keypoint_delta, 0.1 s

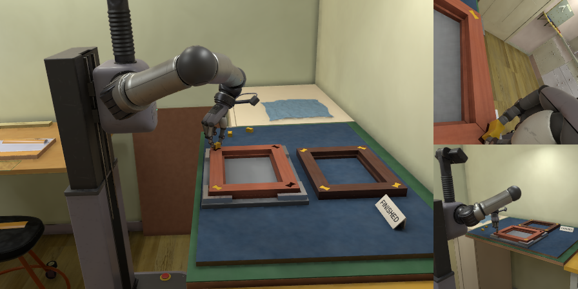R -20 424 1072, -1 100 0, -72 0 -69, 10, tips 13 23 104, 13 53 105, 5 37 56, -8 32 49. Base. Camera 493, -2 37 93, 100 4 0

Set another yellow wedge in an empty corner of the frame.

R499501502495500491509500504t501512497i502489496m500500500r500500500 B500500500
